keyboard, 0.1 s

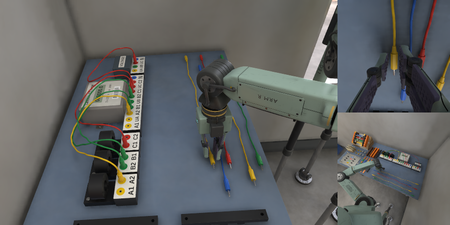R 91 585 463, 0 100 -7, 100 0 8, 18. Base. Camera 617, -4 68 73, 100 6 0

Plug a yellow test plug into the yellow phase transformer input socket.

> a1 f3 x1
